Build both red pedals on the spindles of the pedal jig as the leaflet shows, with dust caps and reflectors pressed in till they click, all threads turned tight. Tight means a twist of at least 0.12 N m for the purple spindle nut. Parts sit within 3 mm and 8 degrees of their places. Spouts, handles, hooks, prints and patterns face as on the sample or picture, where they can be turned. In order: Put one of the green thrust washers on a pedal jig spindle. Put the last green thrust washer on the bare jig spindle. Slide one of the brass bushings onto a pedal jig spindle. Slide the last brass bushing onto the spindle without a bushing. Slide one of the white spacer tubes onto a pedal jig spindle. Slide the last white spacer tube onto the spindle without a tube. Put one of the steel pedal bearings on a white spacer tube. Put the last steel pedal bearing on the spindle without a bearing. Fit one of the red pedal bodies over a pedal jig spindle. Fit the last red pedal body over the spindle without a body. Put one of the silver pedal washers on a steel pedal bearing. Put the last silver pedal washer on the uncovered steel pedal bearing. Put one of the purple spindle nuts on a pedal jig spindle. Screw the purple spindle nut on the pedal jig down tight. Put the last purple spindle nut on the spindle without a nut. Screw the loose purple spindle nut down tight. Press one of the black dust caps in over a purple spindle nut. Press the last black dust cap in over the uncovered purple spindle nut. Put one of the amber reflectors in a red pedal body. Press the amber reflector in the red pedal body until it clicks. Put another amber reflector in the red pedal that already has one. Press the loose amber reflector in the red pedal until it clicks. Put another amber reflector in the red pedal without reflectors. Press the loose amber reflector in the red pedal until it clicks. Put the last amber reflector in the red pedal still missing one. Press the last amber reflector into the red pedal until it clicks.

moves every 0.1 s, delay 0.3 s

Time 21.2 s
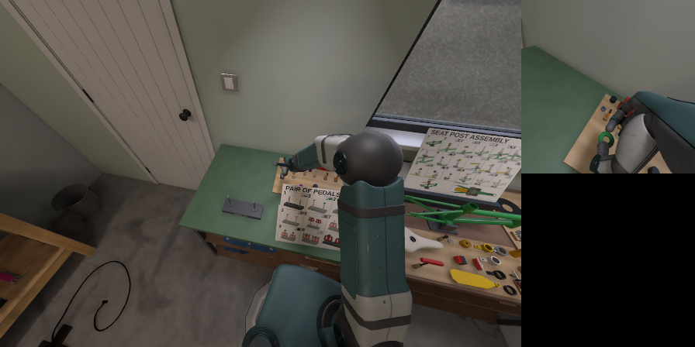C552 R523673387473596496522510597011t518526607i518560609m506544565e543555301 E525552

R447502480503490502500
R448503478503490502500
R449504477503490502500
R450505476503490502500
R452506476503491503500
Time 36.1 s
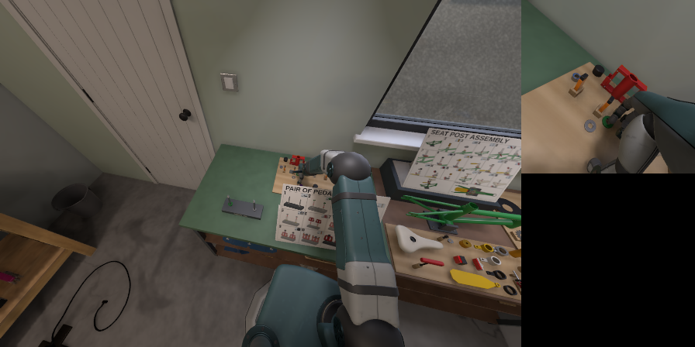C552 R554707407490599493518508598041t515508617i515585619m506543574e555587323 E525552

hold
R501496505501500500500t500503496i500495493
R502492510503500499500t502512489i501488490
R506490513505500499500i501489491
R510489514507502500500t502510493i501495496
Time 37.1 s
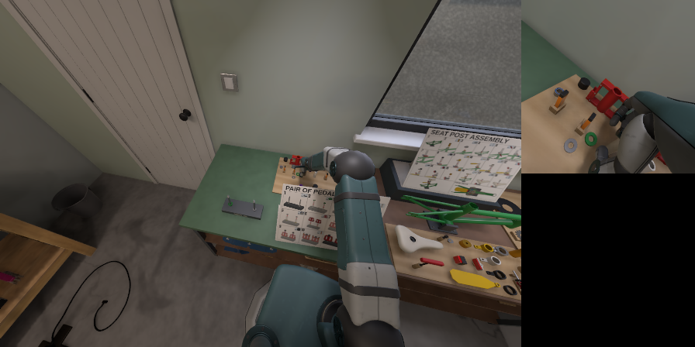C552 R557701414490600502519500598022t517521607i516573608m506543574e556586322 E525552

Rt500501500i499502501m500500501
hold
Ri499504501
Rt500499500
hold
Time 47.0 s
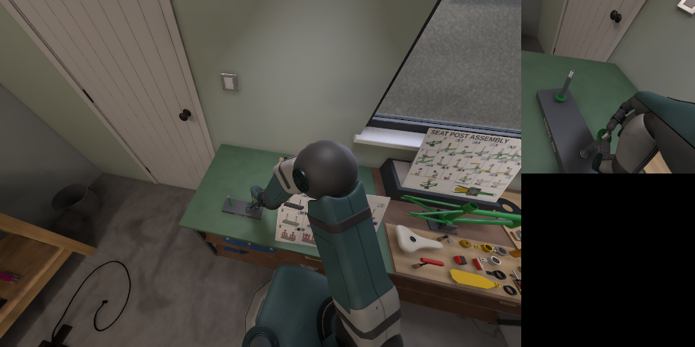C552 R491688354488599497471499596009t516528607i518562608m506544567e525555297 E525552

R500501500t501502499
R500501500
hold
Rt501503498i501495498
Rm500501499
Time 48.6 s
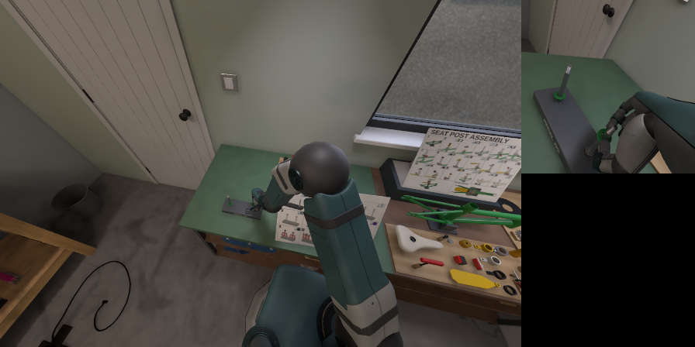C552 R491692354482598497479499598009t517529607i518562608m506545565e524558299 E525552

R501514500500506505500
R501515500500504504500
R501516500499503502500
R501513500
R501509501
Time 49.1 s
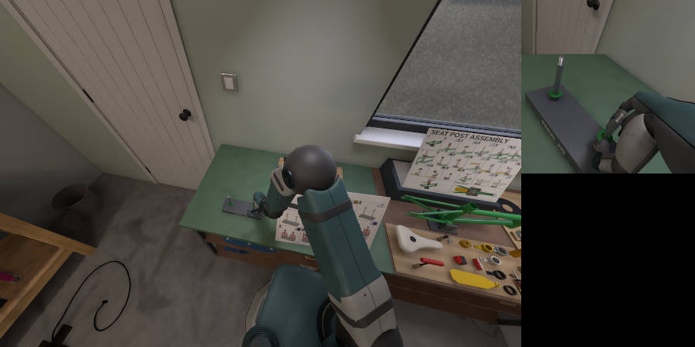C552 R491700354472596498491499600010t517529607i518563608m506545565e522565304 E525552

hold
R500501500
R500501500
hold
hold
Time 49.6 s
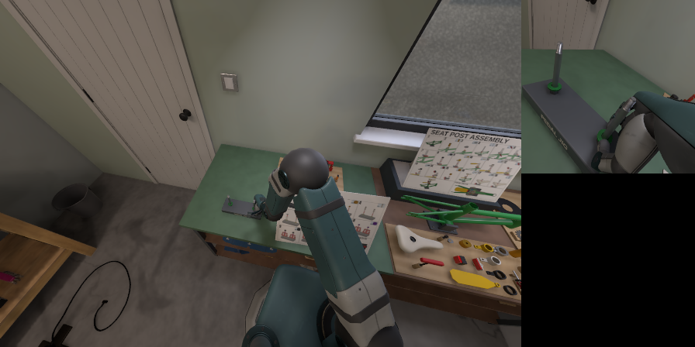C552 R491705354471596498492500600010t518529607i518562608m506545565e521570308 E525552

hold
Rt499501499i500497499
Rt499500500i500499500
Rt500498500i500502500
Rt500495500i500505500
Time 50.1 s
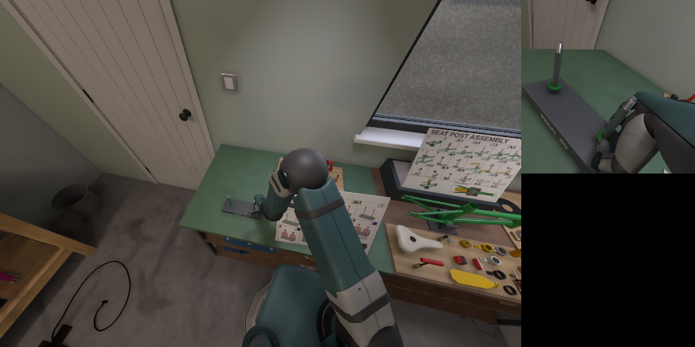C552 R491705354471596498492500600010t518529607i518562608m506545565e521570308 E525552

Rt500492500i499509500m500499502
Rt500495499i499507499m500499505
Rt499498499m500499507
Rm500500506
Rm500500504
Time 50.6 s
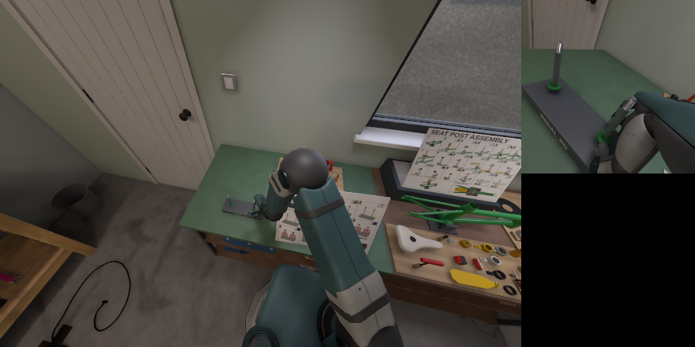C552 R491705354471596498492500600018t517523607i518569609m506544566e521570308 E525552

hold
Rm500500502
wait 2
R500489500
R500477500
R500467500
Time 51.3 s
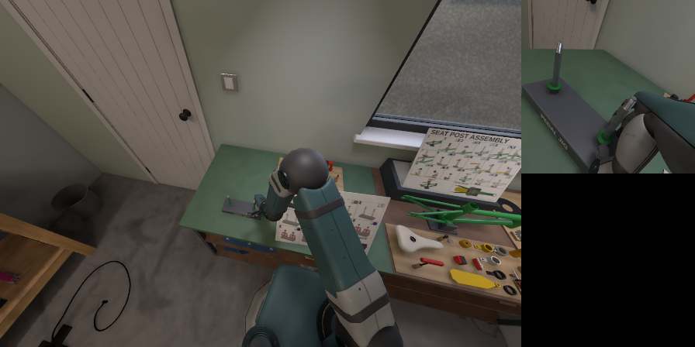C552 R491705354471596498492500600020t516522606i517571608m506544574e521570308 E525552

R500461500
R500458500
R500460500
R500468500
R500477500500500500500
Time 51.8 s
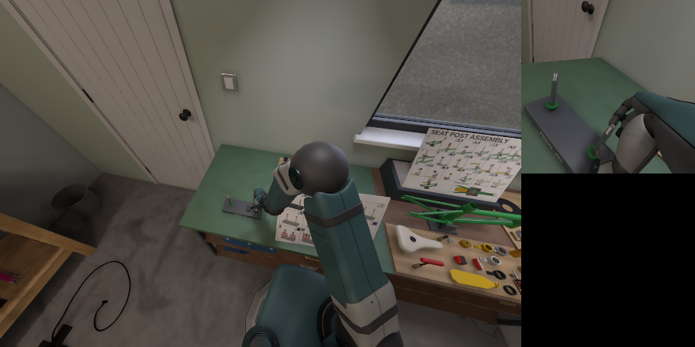C552 R491689354471596498492500600020t516522606i517571608m506544574e524559300 E525552

R500488500
R500496500
hold
hold
Rt500500501i499501502
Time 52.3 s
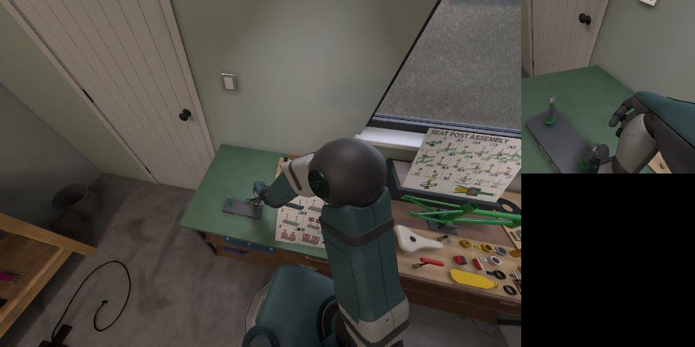C552 R491676354471596498492499600020t516522606i517571608m506544574e529549290 E525552

Rt501495509i500508511m499501512
Rt502483517i501521517m498511533
Rt500472516i503529514m499539547
Rt500472508i506524505m501559537
Rt498482501i506512500m502547518
Rt498491499i505504499m502530503
Ri502503499
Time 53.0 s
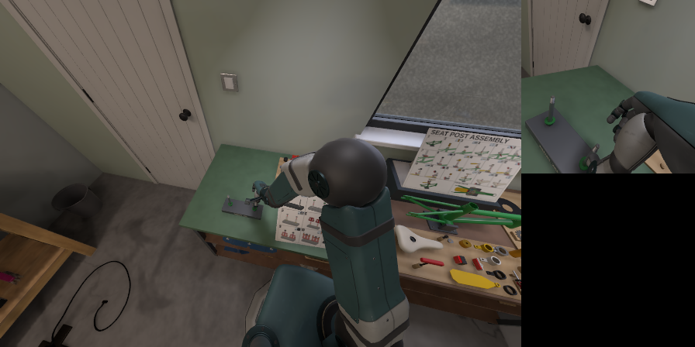C552 R491676354471596498492499600051t518507622i517592625m505554607e529549290 E525552

hold
R502498502499500499500t500513501i500490501m500488500
R507492509497501497500t500516501i500486501m500488500
R514485518495501495500t500514501i500487501m500488500
R522480525493501493500t499512500i500490500m500488500
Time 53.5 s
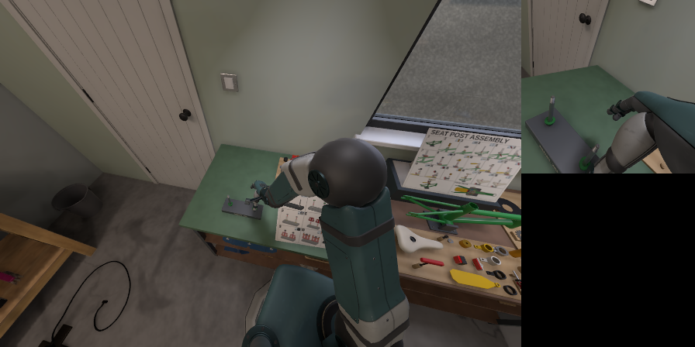C552 R491676354471596498492499600096t515488623i524605624m507606625e529549290 E525552

R530478530491502492500t499512500i500489500m500488500
R536481530490502492500t500512500i500490500m500488500
R541487527490503493500t500511500i500490500m500488500
R546496522492504494500t500509500i500489500m500488500
R550504515493504495500t500500499i500499500m500499500
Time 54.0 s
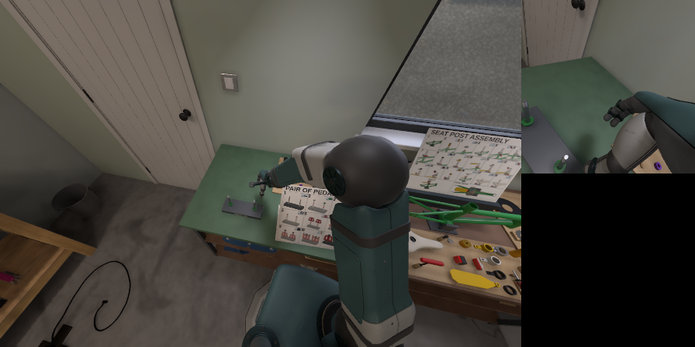C552 R500668364481597488495511599062t515509625i524586626m506586626e535546289 E525552

R551510510494505496500t501508499i500495499m500496499
R551515506496506497500t500503500i500496500m500497500
R551518502496506498500
R551519499496506498500t500503500i500497500m500497500
R550519498497505498500t501514497i499492498m500493498
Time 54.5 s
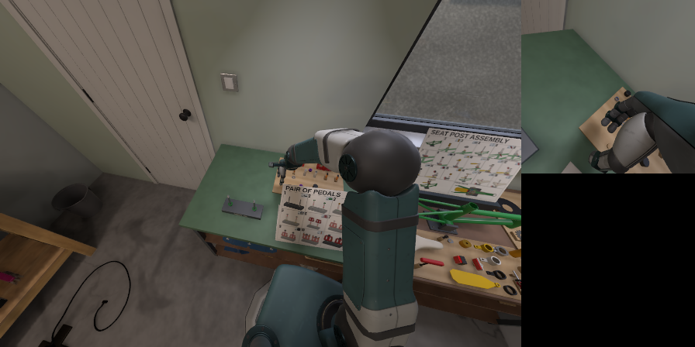C552 R525667374489596474504527596041t515519624i524576626m506575625e543549296 E525552

R549520497497505498500t499500500i500499500m500500499
R549522496497506499500t500497500m500502500
R549522495497506499500
R549521495497506499500
R549521495497505499500
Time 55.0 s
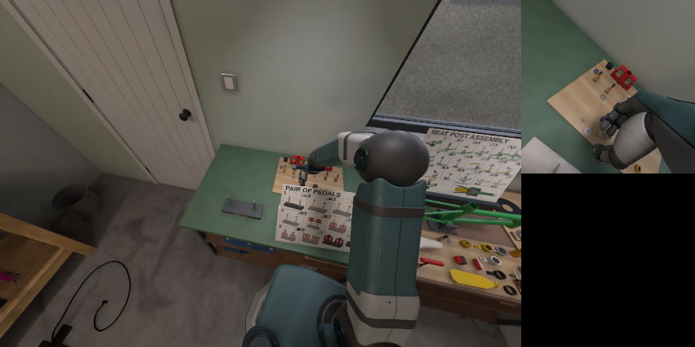C552 R551677374489594469516533593022t516530623i523567625m506567624e554555302 E525552

R549522495497505499500
R548521495497505500500
R547520495497505500500
R542519496497505500500
R532514497498503500500
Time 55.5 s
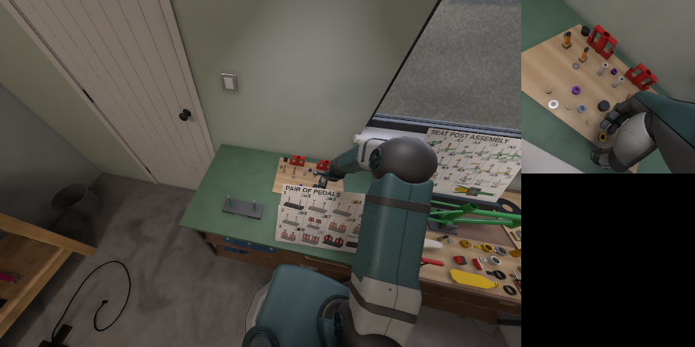C552 R578690372487592464527538588032t515523624i523570626m506571625e567563308 E525552

R521509498
R510504498500501500500
hold
hold
hold
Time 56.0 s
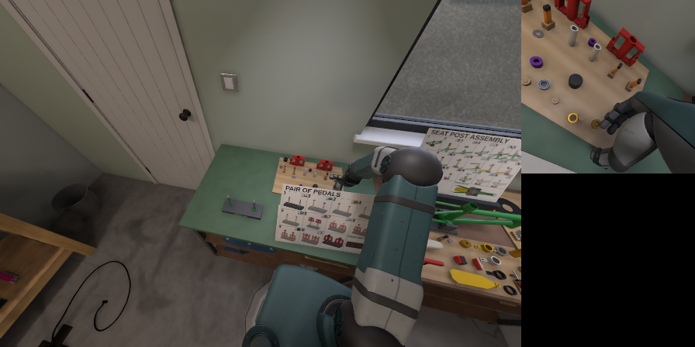C552 R597698370485591460533542584032t515523624i523570626m506571625e578572311 E525552

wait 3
R497505501500499500500
R494511502500498500500
R494512502
R496510501
R498508500
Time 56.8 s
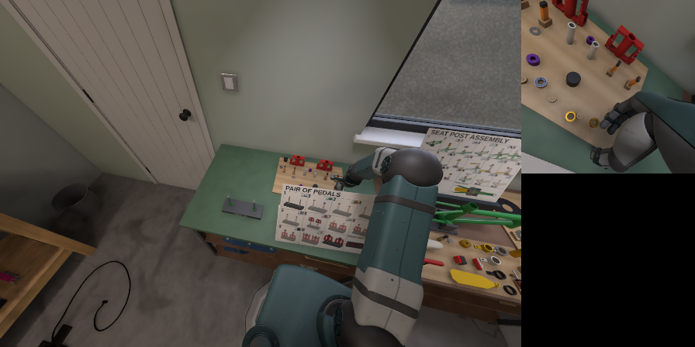C552 R597699370485591460533543584032t515523624i523570626m506571625e578573311 E525552

R499506501501500500500
R500504506503499499500
R501504511505499498500i501504500
R502503514506499498500i501506501
R503502516506499498500i501508501
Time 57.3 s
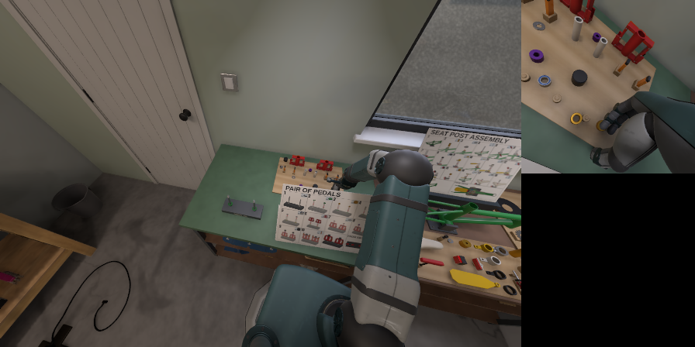C552 R595704371485591461532542585031t515523624i523567625m506571625e578576313 E525552

R503502516507499498500i501507501
R503502516507500497500i501507501
R503502516507500498500i501508501
R503503516507499498500i501507501
R502503515506499498500
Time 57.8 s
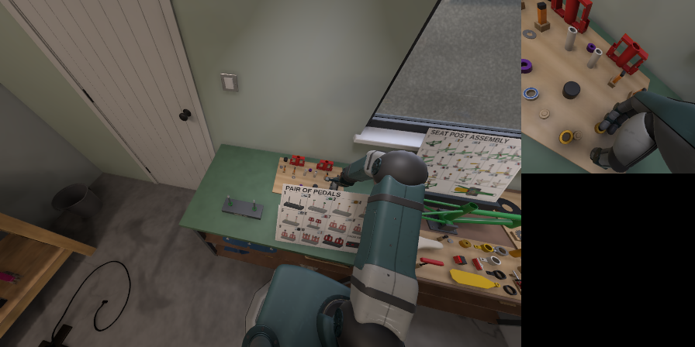C552 R596705379490595471532531590031t515523624i523567624m506571625e577578315 E525552

R502502513506499498500
R501501508i500503501
hold
R500499500i500501501
R500496500
